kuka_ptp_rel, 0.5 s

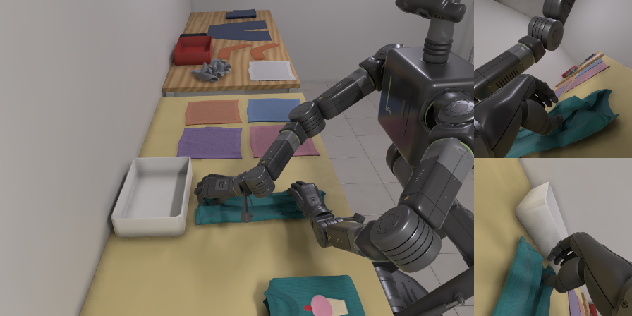R joints 63 -11 -83 46 -4 -82 63, 626 13 49, 27 -53 -80, 95 1 32, 24, tips 15 27 124, 21 66 125, 4 67 125, -13 67 122, -27 69 109. L joints 68 49 -120 109 55 32 -2, 330 25 55, 18 -73 -66, -16 64 -75, 24, tips 15 -27 124, 21 -66 125, 4 -66 125, -13 -67 121, -27 -69 109. Torso joints 300. Base. Camera 535 998 823, 0 -85 -53, -100 2 -3

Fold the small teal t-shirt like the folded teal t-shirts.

R: PTP_REL {A1 1.57, A2 15.39, A3 2.68, A4 23.76, A5 11.29, A6 5.78, A7 -5.14}
R: GRIP(24.7)
L: PTP_REL {A1 13.18, A2 4.76, A3 -7.26, A4 6.10, A5 -4.41, A6 -10.51, A7 9.69}
L: GRIP(24.5)
SET_torso({t1 1.1})
